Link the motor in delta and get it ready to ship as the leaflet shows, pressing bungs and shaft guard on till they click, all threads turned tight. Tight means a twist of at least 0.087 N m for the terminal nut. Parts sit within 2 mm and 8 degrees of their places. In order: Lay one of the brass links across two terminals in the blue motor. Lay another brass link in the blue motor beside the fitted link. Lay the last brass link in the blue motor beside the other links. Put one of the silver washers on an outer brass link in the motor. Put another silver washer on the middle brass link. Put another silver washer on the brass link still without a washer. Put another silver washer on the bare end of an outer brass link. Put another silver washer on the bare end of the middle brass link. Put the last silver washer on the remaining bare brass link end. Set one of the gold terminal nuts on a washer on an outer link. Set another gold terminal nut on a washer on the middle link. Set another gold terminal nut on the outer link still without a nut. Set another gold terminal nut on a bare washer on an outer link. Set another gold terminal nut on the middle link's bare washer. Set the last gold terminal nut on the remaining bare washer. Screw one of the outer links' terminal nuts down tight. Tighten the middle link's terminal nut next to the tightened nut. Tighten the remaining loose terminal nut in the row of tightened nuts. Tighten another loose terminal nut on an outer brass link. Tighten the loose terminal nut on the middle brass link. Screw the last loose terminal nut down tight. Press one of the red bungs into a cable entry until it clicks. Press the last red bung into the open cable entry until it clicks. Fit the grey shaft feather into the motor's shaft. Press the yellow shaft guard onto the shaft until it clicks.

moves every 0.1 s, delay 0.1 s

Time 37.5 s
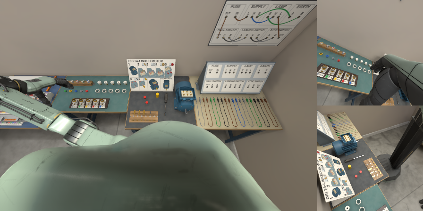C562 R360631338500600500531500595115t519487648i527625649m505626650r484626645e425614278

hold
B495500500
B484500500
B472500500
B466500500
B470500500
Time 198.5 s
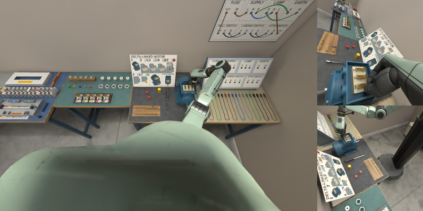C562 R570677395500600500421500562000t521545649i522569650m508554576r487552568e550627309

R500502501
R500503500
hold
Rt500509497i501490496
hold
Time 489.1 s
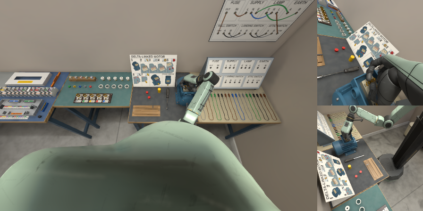C562 R556681389497600505446494584000t513547629i532564631m508553586r486549578e535647293

Rt506502498i496498497
Rt507502498
Rt507503498i496497498
Rt506503498i496496498
Rt506504498i497496498
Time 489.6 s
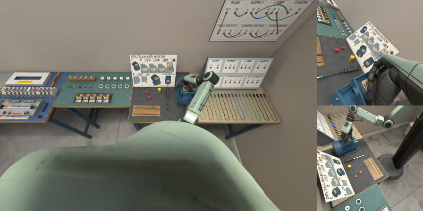C562 R556681389497600505446494584000t520544629i527566631m508553586r486549578e535647293

Ri499496498
Rt502497500i500503500
Rt501495500i499505500
Rt499495500i500505500
Rt494498500i504502500
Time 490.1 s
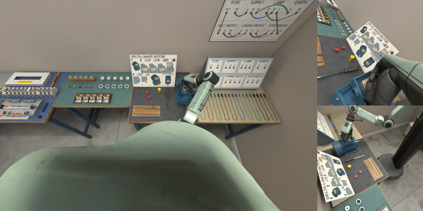C562 R556681389497600505446495584002t523540629i524570631m508553586r486549578e535647293

Rt490502500i509498500
Rt489505500i510495500
Rt493506500i506495500
Rt498506499i501495499
Rt502506499i497494499
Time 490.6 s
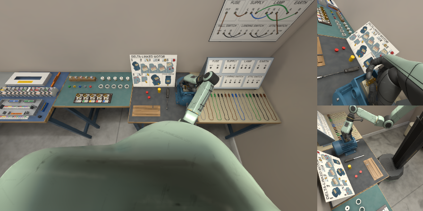C562 R556681389497600505446495584000t512544629i535566631m508553586r486549578e535647293

Rt505506498i496494498
Rt505504499
Rt504503499i497497498
Rt505502499i497497498
Rt506502498i496498498
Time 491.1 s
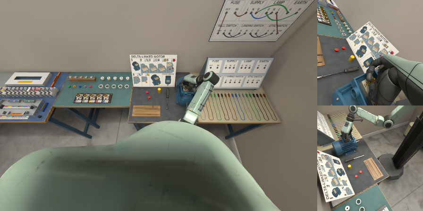C562 R556681389497600505446494584000t514547629i532564631m508553586r486549578e535647293

Rt507502498i496498497
Rt507503497i496497497
Rt506503498i496497498
Rt506504498
Rt505504498
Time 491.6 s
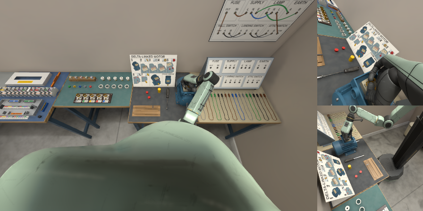C562 R556681389497600505446494584000t520544629i526567631m508553586r486549578e535647293

Rt502499500i499501500
Rt501496500i499504500
Rt500495500i499505500
Rt497496500i503504500
Rt492500500i507500500
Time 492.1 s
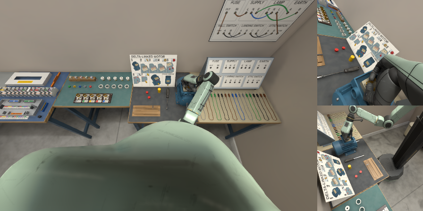C562 R556681389497600505446495584003t523540629i524571631m508553586r486549578e535647292

Rt489504500i510496500
Rt490506500i508495500
Rt496506499i503495499
Rt501506499i499494499
Rt504506498i496493498
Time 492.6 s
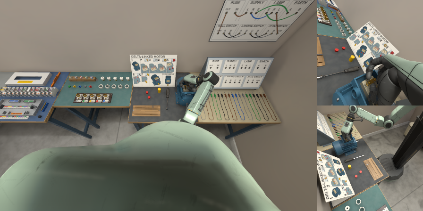C562 R556681389497600505446495584000t512545628i535566631m508553586r486549578e535647293

Rt505504500i496495499
hold
Rt505503499i497497498
Rt506502498i497497497
Rt506502498i496498497
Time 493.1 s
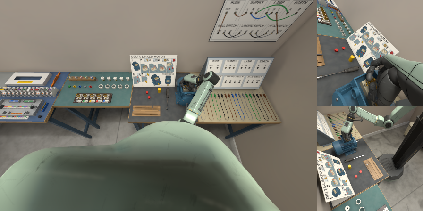C562 R557681389497600505446494584000t514546629i532564632m508553586r486549578e535647293

Rt507502498i496497497
Rt506503498i496497498
Rt506503498i496497498
Rt505504498
Rt503499500i499501500
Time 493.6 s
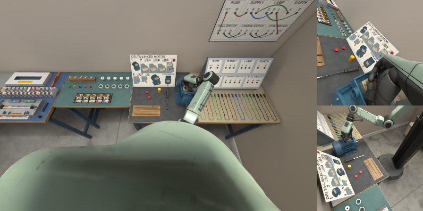C562 R556681389497600505446494584000t521544629i525567631m508553586r486549578e535647293

Rt502497500i500503500
Rt501495500i500505500
R500501500t498496500i501504500
Rt493499500i505501500
Rt490503500i509497500
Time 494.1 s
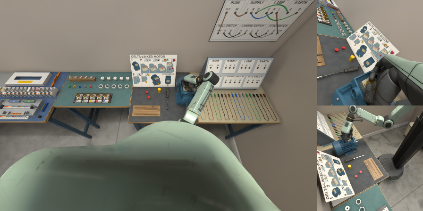C562 R556681389497600505446495584004t522539629i525571631m508553586r486549578e535647293

Rt489505500i509495500
Rt494506500i505495500
Rt499506499i500495499
Rt503507498i497494498
Rt504506498i495494498
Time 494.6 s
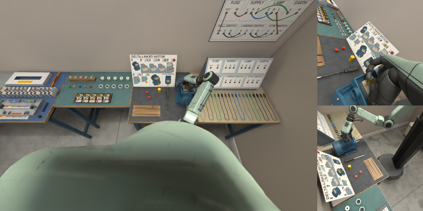C562 R556681389497600505446494584000t513546628i534565631m508553586r486549578e535647293

Rt504503499i497496499
Rt504503499i497497498
Rt505503499i497497498
Rt506502498i496497498
Rt507502498i496497498
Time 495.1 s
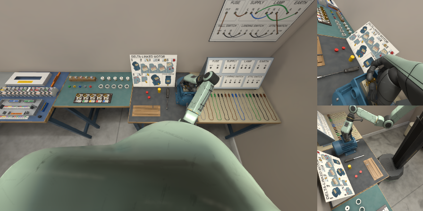C562 R557681389497600505446494584000t515546629i531565632m508553586r486549578e535647293

Rt506503497i496497497
Rt506503497i497497497
Rt506504498
Ri499496498
Rt502498500i499502500
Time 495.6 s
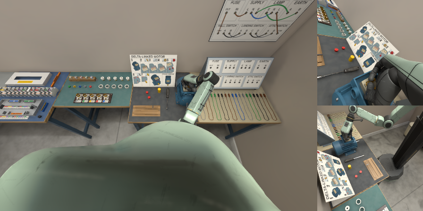C562 R556681389497600505446494584000t522543629i525567631m508553586r486549578e535647293

Rt501495500i499505500
Rt500495500i500505500
Rt496497500i504503500
Rt491501500i508499500
Rt489505500i510496500
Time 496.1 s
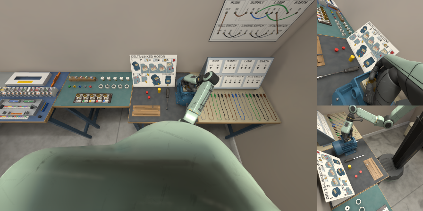C562 R556681389497600505446495584004t521539629i527571631m508553586r486549578e535647293

Rt491506500i506495500
Rt497506500i502494500
Rt501506499i498494499
Rt504506498i496493498
Rt504504499
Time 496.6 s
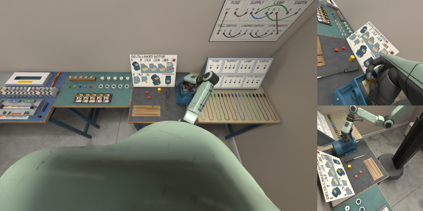C562 R556681389497600505446495584000t513547628i534563631m508553586r486549578e535647293

Rt504503499i497497499
Rt505503499
Rt506502499i496498498
Rt507502498i496498497
Rt507503497i496498497
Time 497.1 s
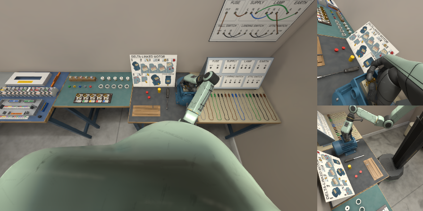C562 R557681389497600505446494584000t516545629i531565632m508553586r486549578e535647293

Rt506503497i496497497
Rt506504498
Rt505504498i498496498
Rt502499500i498501500
Rt501496500i499504500
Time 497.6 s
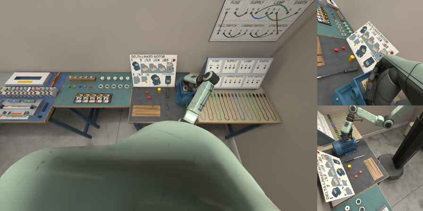C562 R557681389497600505446494584000t522543629i525567631m508553586r486549578e535647293

Rt500495500i499505500
Rt498496500i502504500
R500500500t493499500i506501500
Rt490503500i510497500
Rt490506499i509495500
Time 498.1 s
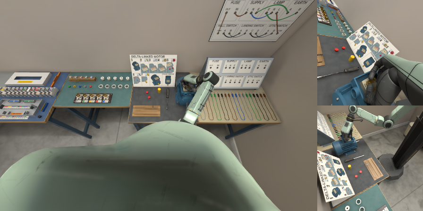C562 R556681389497600505446495584004t518539629i529571631m508553586r486549578e535647293

Rt494506500i504494500
Rt499506499i499494499
Rt503507499i496493498
Rt505506498i496494498
Rt504503499i497497499
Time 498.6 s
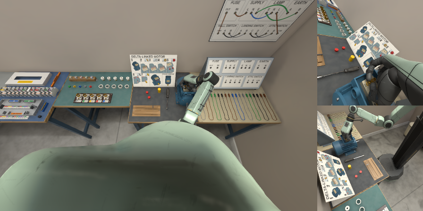C562 R556681389497600505446495584000t513547628i533563630m508553586r486549578e535647293

Rt505503499
Ri497497498
Rt506503498i496498498
Rt507503498
Rt507503497i496497497
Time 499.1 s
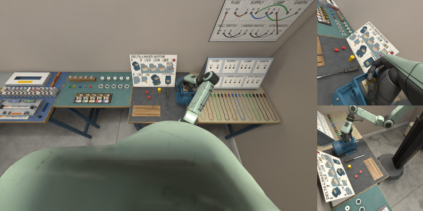C562 R556681389497600505446494584000t517545629i530566632m508553586r486549578e535647293

Rt506503497i496497497
Rt505504498
Rt504504498i499496498
Rt502497500i500502500
Rt501495500i499505500
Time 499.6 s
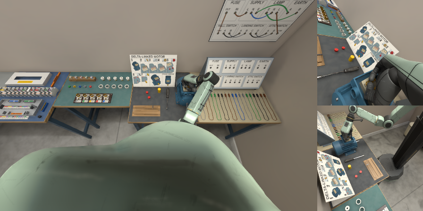C562 R557681389497600505446494584000t522543629i525567631m508553586r486549578e535647293

Rt499495500i500505500
Rt495498500i505503500
Rt491502500i509498500
Rt489505500i510495500
Rt492506500i505495500
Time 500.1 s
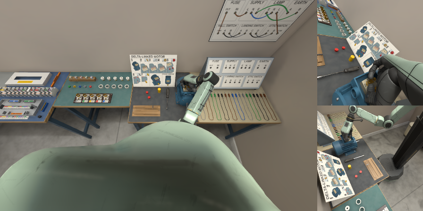C562 R556681389497600505446495584002t516540628i531570631m508553586r486549578e535647293

Rt498506500i501495500
Rt502506499i497494499
Rt504506498i496493498
Rt505504499i497496499
Rt504503499i497497499
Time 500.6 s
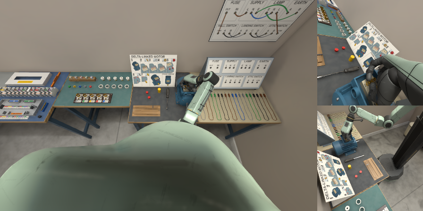C562 R556681389497600505446494584000t514547629i533563631m508553586r486549578e535647292

Rt505503498i497497498
Rt505502498i496497498
Rt506503497i496498497
Rt507503497i496497497
Rt506503498i496497498
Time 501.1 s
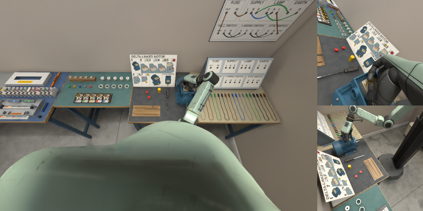C562 R556681389497600505446495584000t518545629i529566631m508553586r486549578e535647293

Rt506504498
hold
Rt502499500i499501500
Rt501496500i499505500
Rt501495500
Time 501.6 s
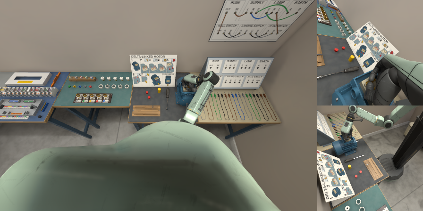C562 R557681389497600505446494584000t523543629i525567631m508553586r486549578e535647293

Rt497496500i503504500
Rt492500500i507500500
Rt489504500i510496500
Rt490506500i508495500
Rt496506499i504495499
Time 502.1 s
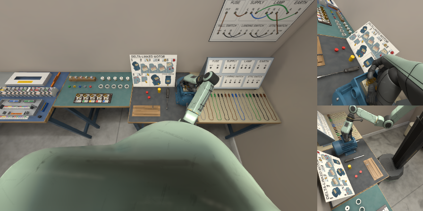C562 R556681389497600505446495584001t514541629i533569631m508553586r486549578e535647293

Rt500506499i498494499
Rt504507498i496493498
Rt505505499i496495498
Ri497497499
Rt505503499
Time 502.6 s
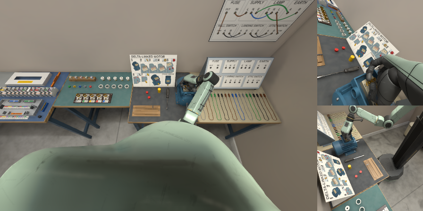C562 R556681389497600505446494584000t514547629i533564631m508553586r486549578e535647293

Rt505502499i496497498
Rt506502498i496497497
Rt506503498i496497497
Rt506503497i496497497
Rt506504498
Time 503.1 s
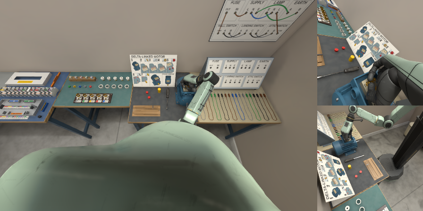C562 R556681389497600505446494584000t518544629i528566631m508553586r486549578e535647293

Rt506504498
Rt503499500i499501500
Rt502497499i499503500
Rt501495499i499505500
Rt498496500i501504500
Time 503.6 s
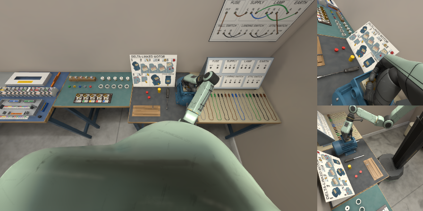C562 R556681389497600505446495584000t523542628i524568631m508553586r486549578e535647293

R500500500t494498500i506502500
Rt489503500i509498500
Rt489505500i509495500
Rt493506500i505495500
Rt499506500i500494500
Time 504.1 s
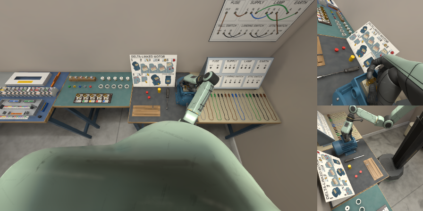C562 R556681389497600505446495584000t513542628i534568631m508553586r486549578e535647293

Rt503507499i497494499
Rt505506499i496493498
Rt504504499i497496498
Rt504503499i497497498
Rt505502499i496498498
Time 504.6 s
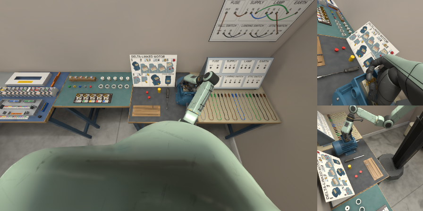C562 R556681389497600505446494584000t514547629i533563631m508553586r486549578e535647293

Rt506502498
Rt507502497i496497497
Rt506503497i496497497
Rt506503498i496497498
Rt505504498
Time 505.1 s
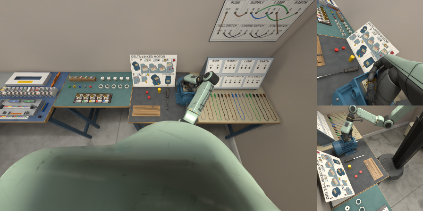C562 R556681389497600505446494584000t520544628i527566631m508553586r486549578e535647293

Rt505504498
Rt502498500i499502500
Rt501495500i499505500
Ri500505500
Rt496497500i504503500
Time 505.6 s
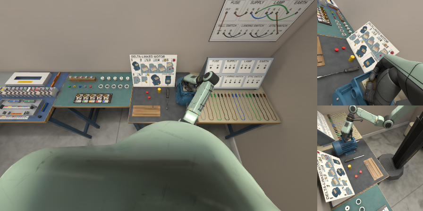C562 R556682389497600505446495584002t523541629i524570631m508553586r486549578e535647293

Rt491501500i508499500
Rt489505500i510496500
Rt491506500i506495500
Rt497506499i502494499
Rt501506499i498494499
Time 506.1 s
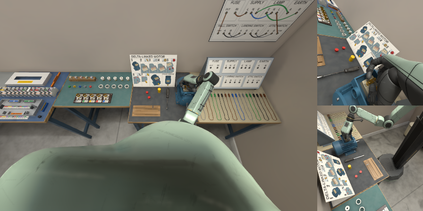C562 R556681389497600505446495584000t513543629i535567631m508553586r486549578e535647293

Rt504507498i496493498
Rt504504500
Rt504503499i497497498
Rt505503499i497497498
Rt506502498i496498498
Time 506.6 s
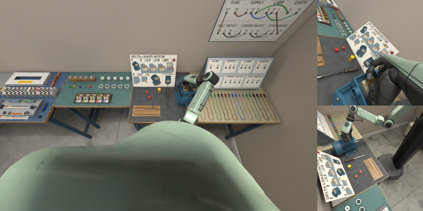C562 R556681389497600505446494584000t514546629i532564631m508553586r486549578e535647293

Rt507502498i496498498
Ri495497497
R500501500t506503497i496497497
Rt506504498
Ri499496498
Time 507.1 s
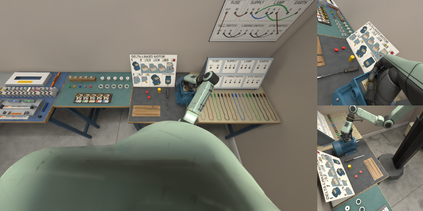C562 R556681389497600505446494584000t520544629i526567631m508553586r486549578e535647293

Rt502499500i499501500
Rt501496500i499504500
Rt501495499i499505500
R500500500t498496499i502504500
Rt493500500i506501500
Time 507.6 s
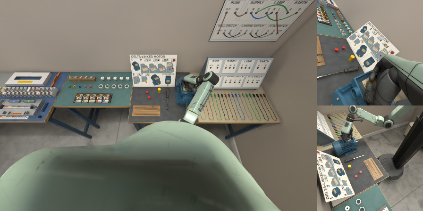C562 R556682389497600505446495584003t523540628i524571631m508553586r486549578e535647292

Rt489504500i510497500
Rt489506500i508495500
Rt494506500i504495500
Rt500506500i500494499
Rt503506499i496493498
